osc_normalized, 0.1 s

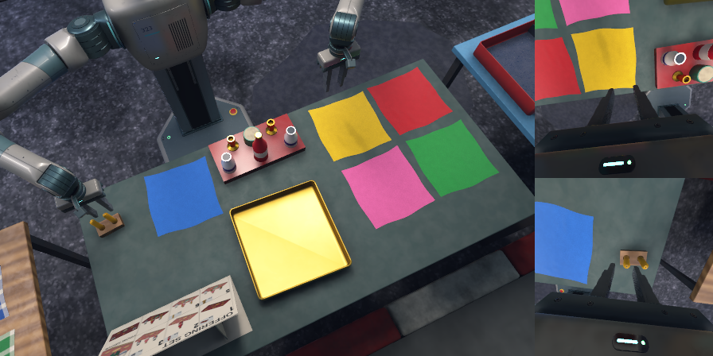R 546 -432 138, 0 1 -100, 0 -100 -1, 42. L 484 458 227, 1 0 -100, 0 -100 0, 44. Base. Camera 1146 -39 1274, -38 13 -92, 41 91 -4

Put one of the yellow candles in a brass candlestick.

[0.001, 0.004, -0.009, 0.000, 0.000, 0.000, 0.35, 0.000, 0.000, 0.000, 0.000, 0.000, 0.000, 0.32, 0.000, 0.000, 0.000]
